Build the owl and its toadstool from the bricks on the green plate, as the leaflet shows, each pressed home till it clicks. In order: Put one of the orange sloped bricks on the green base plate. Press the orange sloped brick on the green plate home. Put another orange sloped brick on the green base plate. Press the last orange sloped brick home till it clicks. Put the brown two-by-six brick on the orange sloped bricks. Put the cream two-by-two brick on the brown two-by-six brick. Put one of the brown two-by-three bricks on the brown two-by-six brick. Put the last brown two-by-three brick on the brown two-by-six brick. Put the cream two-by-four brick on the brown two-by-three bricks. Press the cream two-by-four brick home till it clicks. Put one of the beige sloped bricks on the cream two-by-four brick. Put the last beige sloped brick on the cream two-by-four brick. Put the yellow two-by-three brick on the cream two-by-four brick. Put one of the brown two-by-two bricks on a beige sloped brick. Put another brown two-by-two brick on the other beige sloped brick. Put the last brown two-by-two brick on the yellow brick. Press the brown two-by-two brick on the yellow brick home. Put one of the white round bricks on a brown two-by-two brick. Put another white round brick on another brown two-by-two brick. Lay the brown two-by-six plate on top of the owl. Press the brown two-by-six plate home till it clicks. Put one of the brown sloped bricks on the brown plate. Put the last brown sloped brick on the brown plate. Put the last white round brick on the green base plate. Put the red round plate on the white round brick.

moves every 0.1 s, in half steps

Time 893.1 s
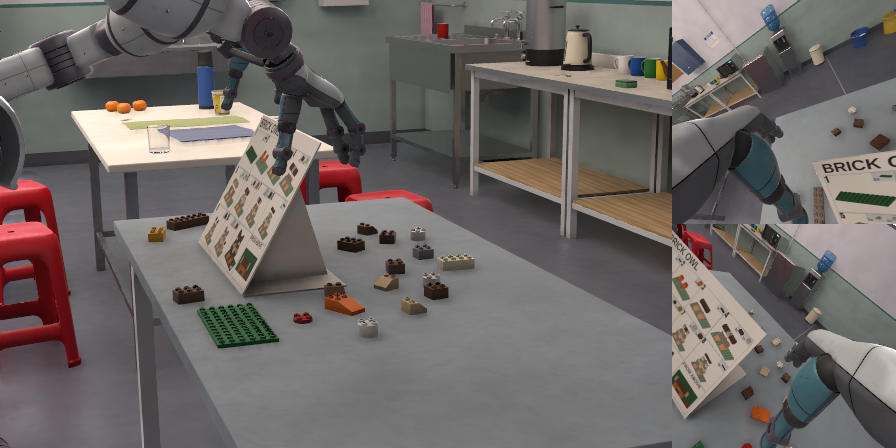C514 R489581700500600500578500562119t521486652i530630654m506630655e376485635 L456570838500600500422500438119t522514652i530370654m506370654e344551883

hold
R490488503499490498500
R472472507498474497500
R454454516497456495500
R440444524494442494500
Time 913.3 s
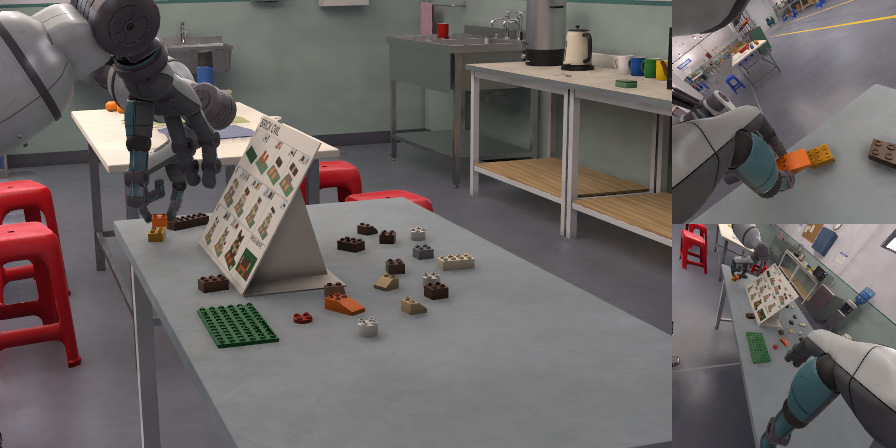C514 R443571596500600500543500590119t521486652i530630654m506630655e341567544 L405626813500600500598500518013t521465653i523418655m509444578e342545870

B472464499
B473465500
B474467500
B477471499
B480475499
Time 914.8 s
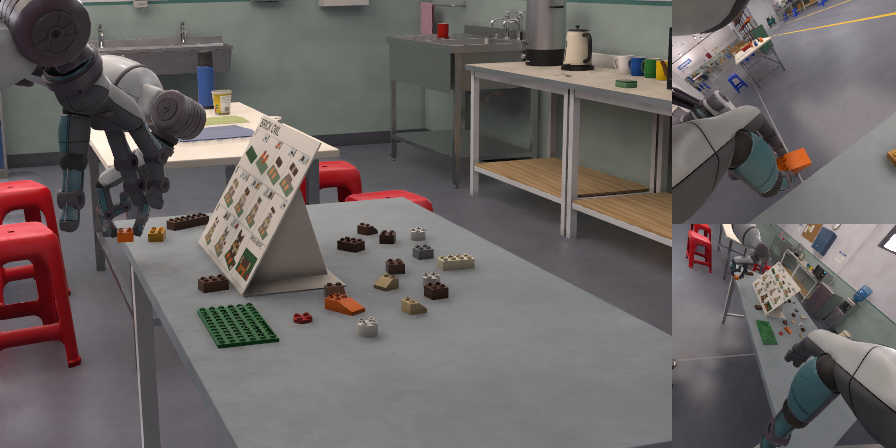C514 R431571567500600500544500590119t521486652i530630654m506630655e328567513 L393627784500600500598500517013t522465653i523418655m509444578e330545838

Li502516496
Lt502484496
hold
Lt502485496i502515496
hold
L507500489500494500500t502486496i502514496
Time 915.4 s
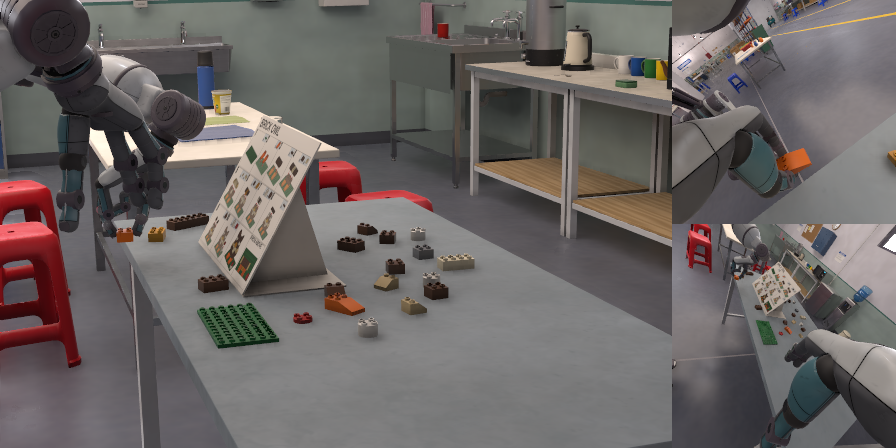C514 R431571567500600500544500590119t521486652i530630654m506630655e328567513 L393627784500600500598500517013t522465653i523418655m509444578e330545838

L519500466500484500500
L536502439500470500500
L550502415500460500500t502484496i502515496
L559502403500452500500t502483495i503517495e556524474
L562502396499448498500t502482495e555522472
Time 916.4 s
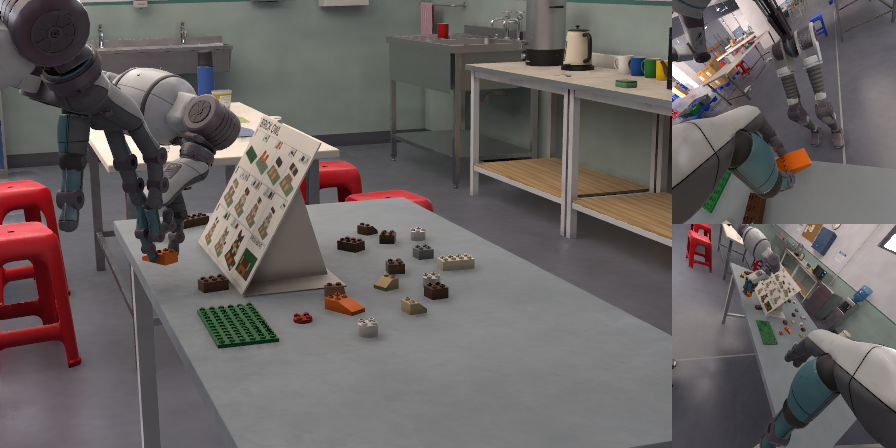C514 R431571567500600500544500590119t521486652i530630654m506630655e328566513 L420628739499600501559500581013t522465653i524418655m509444578e354557825

L563500394498446497500e541524467
L563500394498446497500e540522465
L564500395498448497500e541520464
L564502395498448497500e542520461
L563504394498446497500e545518458
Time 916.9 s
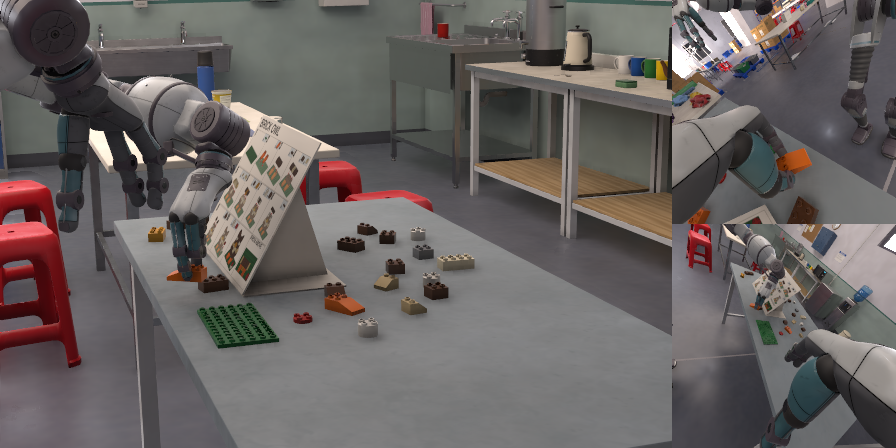C514 R431571567500600500544500590119t521486652i530630654m506630655e328567513 L436628712498600501515499599013t522465653i524418655m509444578e367562815

L561502395498448497500e545516455
L558508401498452497500e544518453
L548512416497458495500e536518455
L536516439499470494500
L523516464500480496500
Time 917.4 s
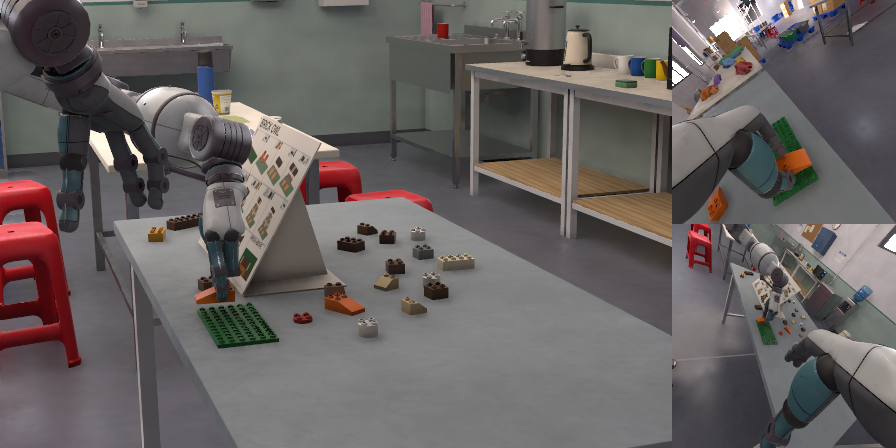C514 R431571566500600500544500590119t521486652i530630654m506630655e328566513 L449630689499600500478499598013t522464653i524418655m509444578e378566803

L511510484
L502502496
hold
hold
L501506502497498499500
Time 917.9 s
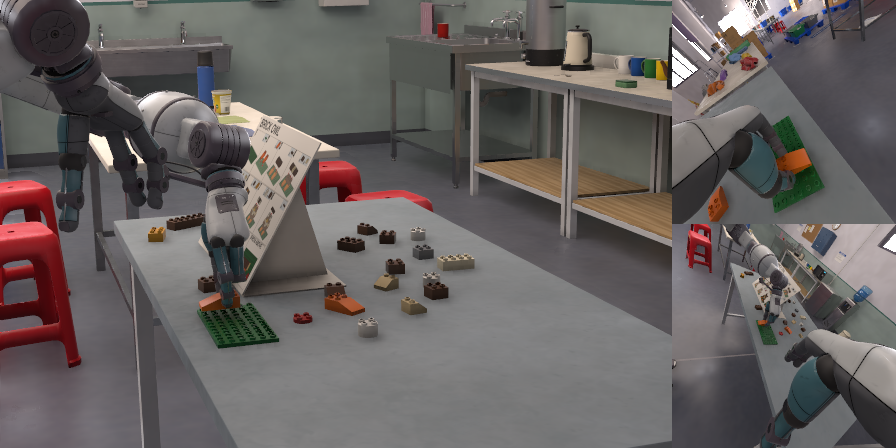C514 R431571567500600500544500590119t521486652i530630654m506630655e328566513 L452632686500600500472500596013t522464653i524418655m509444578e379567801

L503514501496496500500
L501518502
L500514500
L499508503
hold
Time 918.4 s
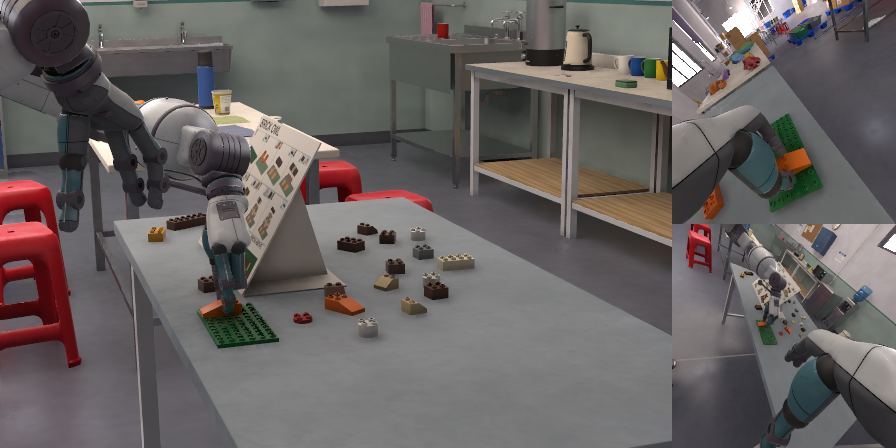C514 R431571567500600500544500590119t521486652i530630654m506630655e328566513 L452635686500600498470502595013t522464653i524418655m509444578e378570801

L501502502
L504502500
L502504496
L499504494t503478493i503521493
L498504497t504470490i504528490
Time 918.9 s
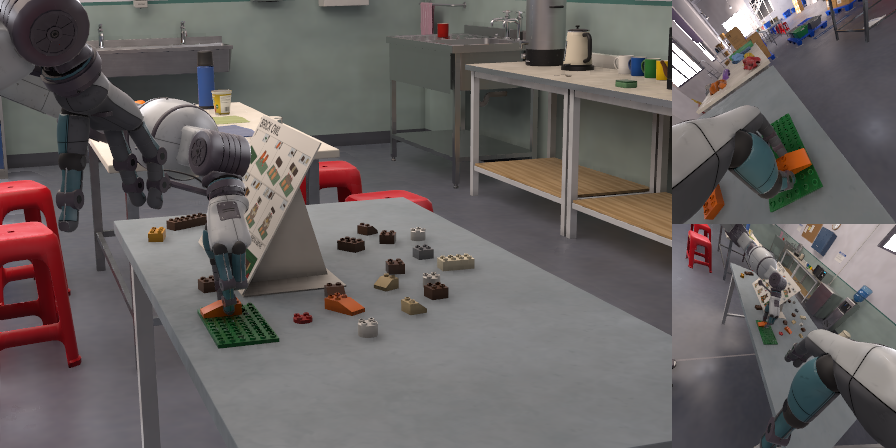C514 R431571567500600500544500590119t521486652i530630654m506630655e328566513 L452635686500600498470502595013t521465653i524419654m509444578e378570801

L499508503i504529490
L500514504t504469490
L501522502
L501522502
Lt503470489i505530489
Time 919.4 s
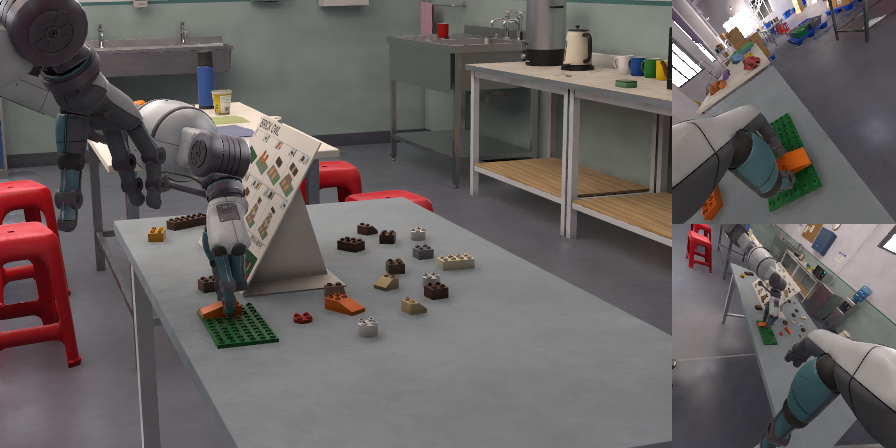C514 R430571567500600500544500590119t521486652i530630654m506630655e328566513 L452636686500600498470502595012t521464653i523419654m509444578e378570801

hold
hold
L499514503t503477493i504523493
L499508503t501492498i501508498
L501506502t500501500i499500500
L501502502i500499500
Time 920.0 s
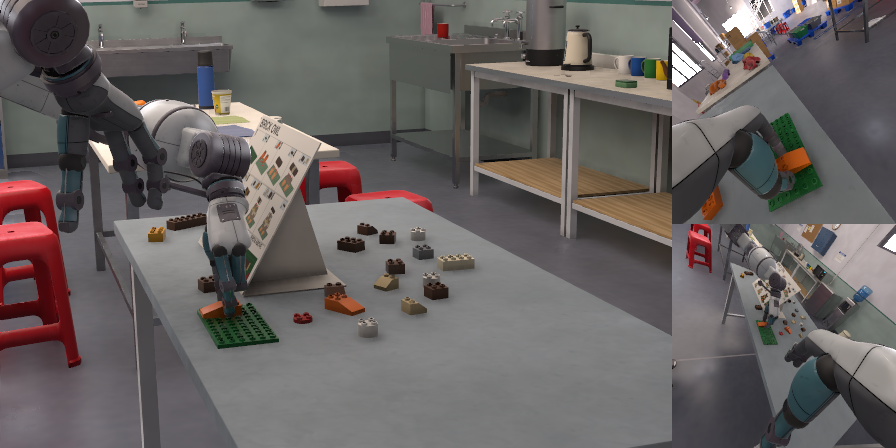C514 R431571566500600500544500590119t521486652i530630654m506630655e328567513 L452636686500600498470502595015t521466653i523417655m509444578e378570801

Lt500501500
L501500502
Lt500503500i500498500
Lt500504500i499497500
L500500500
L500498500t501503500i500499500m500501505
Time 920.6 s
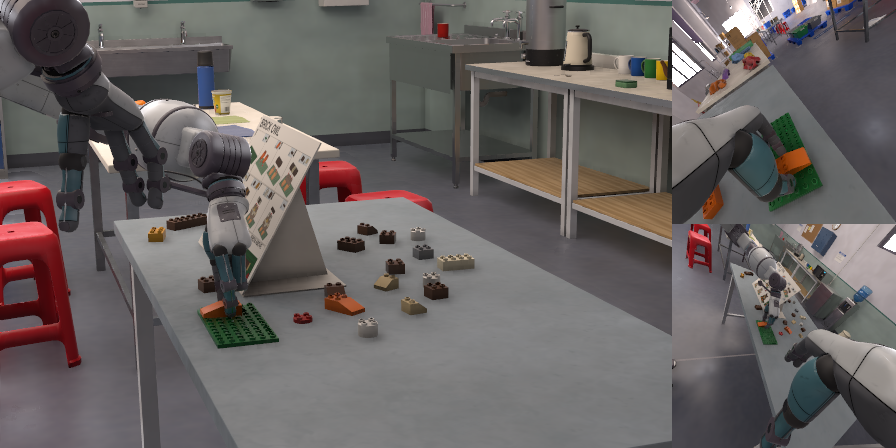C514 R431571567500600500544500590119t521486652i530630654m506630655e328566513 L452636686500600498470502595021t521470653i522413655m509444579e378570801

L500492500m500502509
L500484500m500502509
L500474500m500500507
L499470498m500500503e506482506
L501476486497500499500t500500501m500500503e509488499
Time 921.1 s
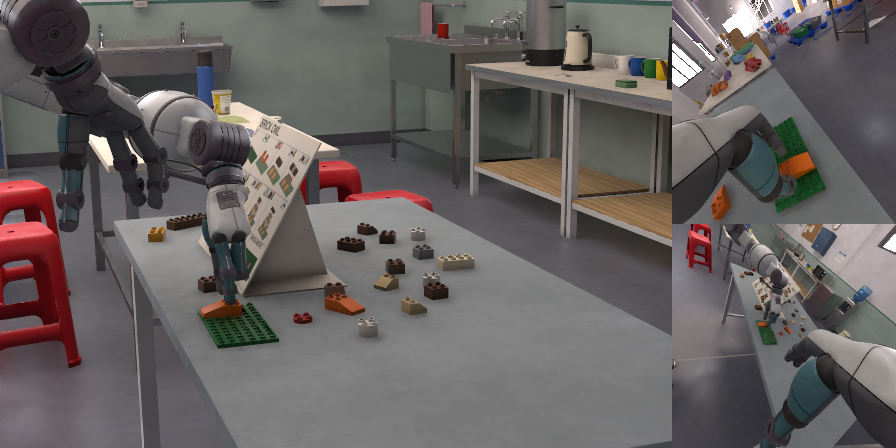C514 R431571567500600500544500590119t521486652i530630654m506630655e328566513 L452631686500600498470502595021t522471653i523413655m509446590e378568802

L504486475495500499500m500500503
L504494467494500497500
L506498471494500497500
L503508482
L501516495497500499500
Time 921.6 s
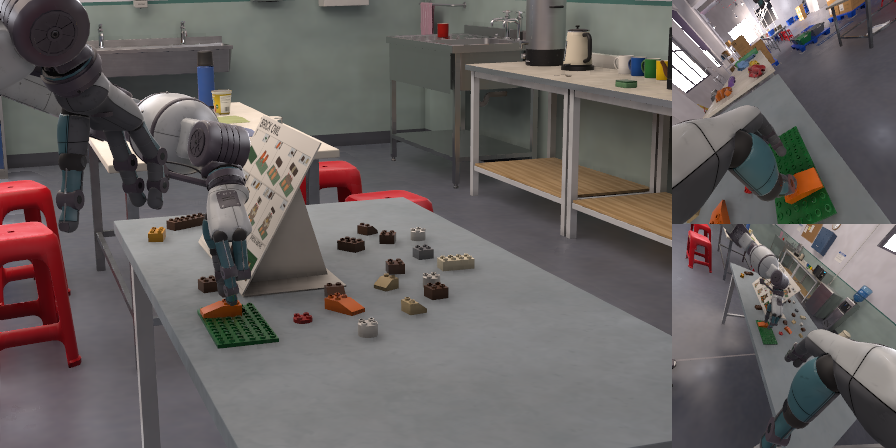C514 R431571566500600500544500590119t521486652i530630654m506630655e328567513 L453630679502600494470507595021t522471654i523413655m509446592e380569799

L499526498
L500532500
L500538500
L498548501t499501500
L501548502t499502500
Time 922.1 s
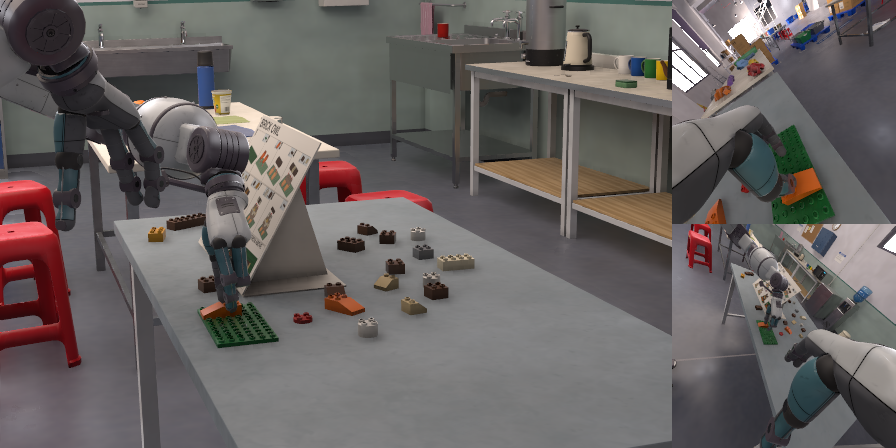C514 R430571567501600500544500590119t521486652i530630654m506630655e328566513 L453632679502600495470506595020t522469652i523413655m509446592e380571798

hold
Lt499503501
hold
L501542502t499504502
L502528499t498504502
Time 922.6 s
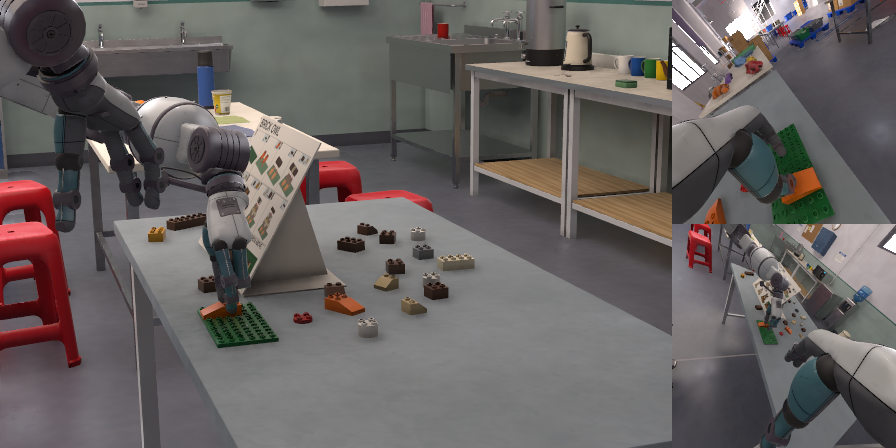C514 R430571566500600500544500590119t521486652i530630654m506630655e328567513 L453632679501600497470504595020t522470652i523413655m509446592e381571797

L501514495t498504503e491508505
L505496492
L506482494495498499500t499505501i500497500
L513468499502486499500t499506500i499496500
L522464506508470502500t500503499
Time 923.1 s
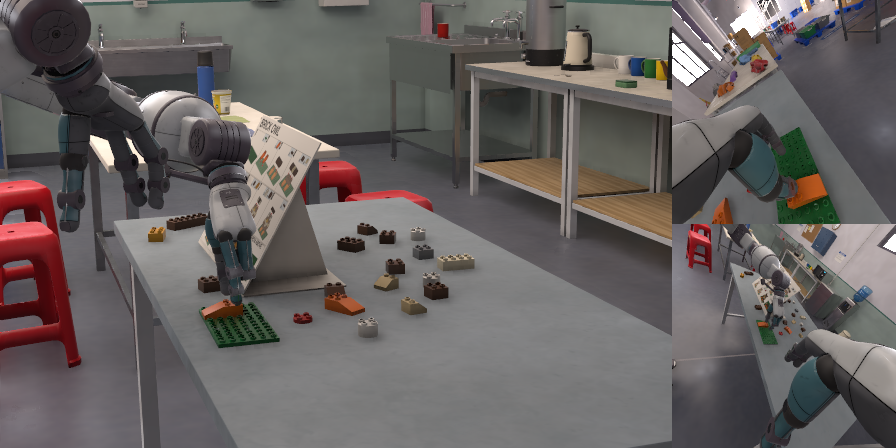C514 R431571567500600500544500590119t521486652i530630654m506630655e328567513 L455628678501600496466504594028t520476654i522411655m509446593e382569797

L535474516506450503500t501499499
L547490525504432502500
L554502529500420500500
L558506528499416498500
L559510530501416497500t500499500e499538470
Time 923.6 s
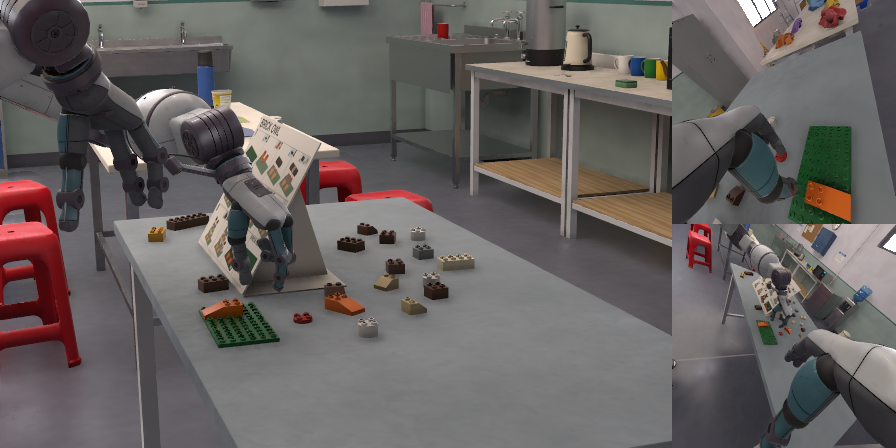C514 R431571567500600500544500590119t521486652i530630654m506630655e328567513 L469626685499600499414500551027t521476653i522409655m509446593e382572796

L559508530503416498500e509536460
L558508528503416498500e516536449
L558510528502416499500e522534438
L559508530502414496500e527528431
L558508531503416498500e533522422
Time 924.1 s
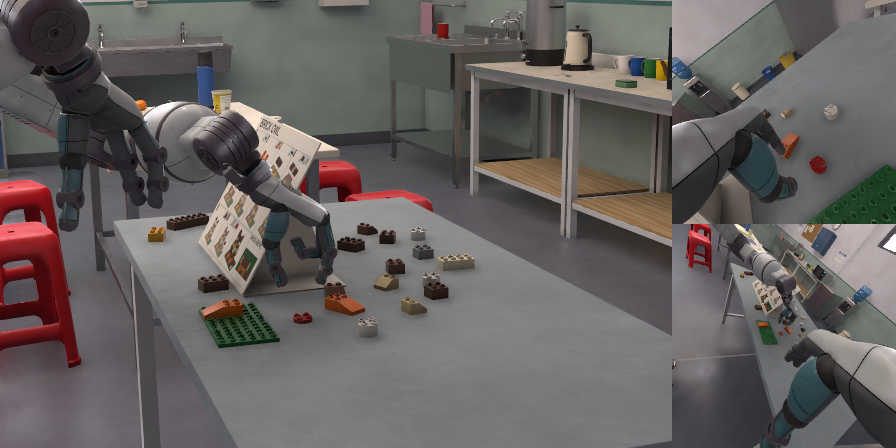C514 R431571567500600500544500590119t521486652i530630654m506630655e328566513 L484627694500600498403499477027t521475653i522409655m509446593e386580782

L553510527503420498500e536518419
L550508526503426498500e536510419
L543506521504438500500e532504428
L532506516503454501500e524500442
L517504509502474499500
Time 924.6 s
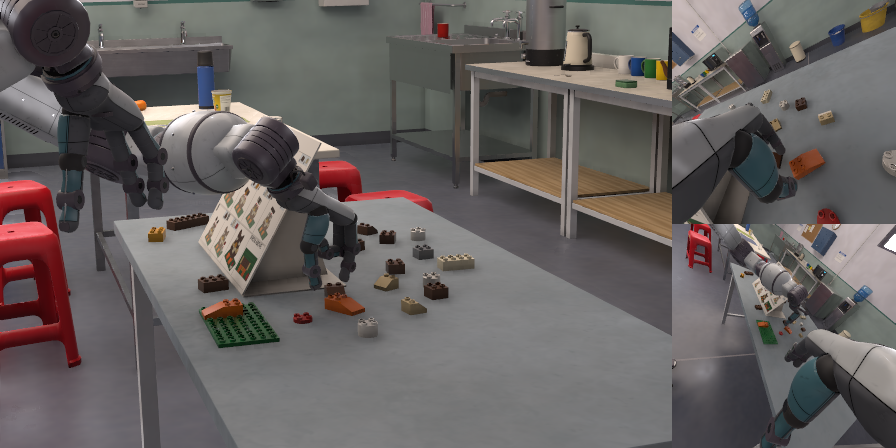C514 R431571566500600500544500590119t521486652i530630654m506630655e328566513 L495629699500600499429499429027t521475653i522409655m509446593e394583764

hold
hold
hold
L508514490503500501500
L515530482t500498500i500502500
